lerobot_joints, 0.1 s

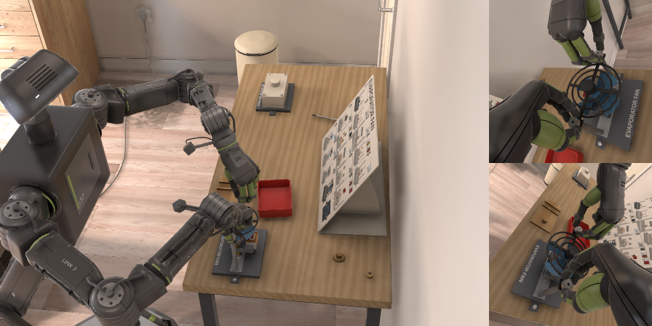R joints 82 33 -76 94 98 -66 -25, 478 -31 1010, 0 -1 -100, 12 99 -1, 11, tips 13 35 124, 24 60 125, 6 61 125, -10 40 62, -21 40 56. L joints 74 47 -68 114 70 -70 24, 475 111 1010, 0 1 -100, -75 66 1, 11, tips 15 -33 124, 24 -59 125, 6 -59 124, -9 -40 62, -21 -40 56. Torso joints 435. Base. Camera 781 -1083 2193, -18 74 -65, 98 18 -7
{"right_j1.pos": 81.8, "right_j2.pos": 32.9, "right_j3.pos": -76.0, "right_j4.pos": 93.9, "right_j5.pos": 98.5, "right_j6.pos": -66.3, "right_j7.pos": -25.1, "right_grip.pos": 11, "right_thumb_x.pos": 13.4, "right_thumb_y.pos": 35.0, "right_thumb_z.pos": 123.9, "right_index_x.pos": 24.2, "right_index_y.pos": 60.3, "right_index_z.pos": 124.5, "right_middle_x.pos": 5.8, "right_middle_y.pos": 61.0, "right_middle_z.pos": 124.6, "right_ring_x.pos": -10.0, "right_ring_y.pos": 40.1, "right_ring_z.pos": 61.7, "right_little_x.pos": -20.9, "right_little_y.pos": 39.6, "right_little_z.pos": 55.7, "left_j1.pos": 74.4, "left_j2.pos": 46.8, "left_j3.pos": -68.0, "left_j4.pos": 114.1, "left_j5.pos": 69.6, "left_j6.pos": -70.1, "left_j7.pos": 23.7, "left_grip.pos": 11, "left_thumb_x.pos": 15.4, "left_thumb_y.pos": -33.3, "left_thumb_z.pos": 123.9, "left_index_x.pos": 24.1, "left_index_y.pos": -58.5, "left_index_z.pos": 125.1, "left_middle_x.pos": 6.3, "left_middle_y.pos": -59.5, "left_middle_z.pos": 123.9, "left_ring_x.pos": -9.4, "left_ring_y.pos": -39.8, "left_ring_z.pos": 61.7, "left_little_x.pos": -20.8, "left_little_y.pos": -39.6, "left_little_z.pos": 56.1, "t1.pos": 435.4, "forward.pos": 0.0, "left.pos": 0.0, "turn_left.pos": 0.0}

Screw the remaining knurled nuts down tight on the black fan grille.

{"right_j1.pos": 84.1, "right_j2.pos": 35.9, "right_j3.pos": -79.8, "right_j4.pos": 103.9, "right_j5.pos": 82.0, "right_j6.pos": -60.9, "right_j7.pos": 7.8, "right_grip.pos": 0, "right_thumb_x.pos": 17.4, "right_thumb_y.pos": 50.1, "right_thumb_z.pos": 118.9, "right_index_x.pos": 23.2, "right_index_y.pos": 55.3, "right_index_z.pos": 123.5, "right_middle_x.pos": 5.8, "right_middle_y.pos": 54.0, "right_middle_z.pos": 121.6, "right_ring_x.pos": -10.0, "right_ring_y.pos": 40.1, "right_ring_z.pos": 58.7, "right_little_x.pos": -20.9, "right_little_y.pos": 39.6, "right_little_z.pos": 53.7, "left_j1.pos": 74.7, "left_j2.pos": 46.6, "left_j3.pos": -67.4, "left_j4.pos": 105.3, "left_j5.pos": 88.3, "left_j6.pos": -66.7, "left_j7.pos": -9.2, "left_grip.pos": 0, "left_thumb_x.pos": 17.0, "left_thumb_y.pos": -49.4, "left_thumb_z.pos": 118.6, "left_index_x.pos": 22.7, "left_index_y.pos": -51.4, "left_index_z.pos": 122.4, "left_middle_x.pos": 6.3, "left_middle_y.pos": -53.5, "left_middle_z.pos": 121.9, "left_ring_x.pos": -9.4, "left_ring_y.pos": -39.9, "left_ring_z.pos": 58.7, "left_little_x.pos": -19.9, "left_little_y.pos": -39.3, "left_little_z.pos": 54.6, "t1.pos": 435.7, "forward.pos": 0.0, "left.pos": 0.2, "turn_left.pos": 0.0}
